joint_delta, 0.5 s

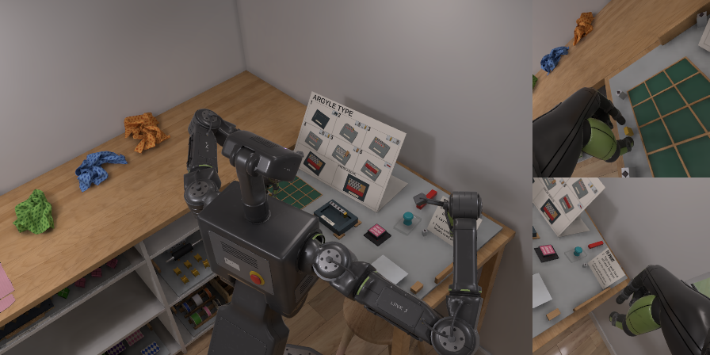R joints 120 99 -84 121 -81 87 -170, 337 -404 316, 0 0 -100, 97 25 0, 6, tips 15 32 125, 15 62 126, 6 44 74, -10 40 66, -21 39 59. L joints 99 43 -128 115 -112 93 -22, 407 293 40, -1 -1 -100, -13 -99 1, 12, tips 15 -28 124, 15 -65 126, 7 -44 74, -10 -40 66, -21 -39 60. Torso joints 454. Base. Camera -663 -673 1438, 55 50 -67, 59 -80 -11

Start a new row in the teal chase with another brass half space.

R489500508501500496499499t500500500i500500500m500500500r500500500l500500500 L488498502494490496504501t500500500i500500500m500500499r500500499l500500500 T501 B500500500
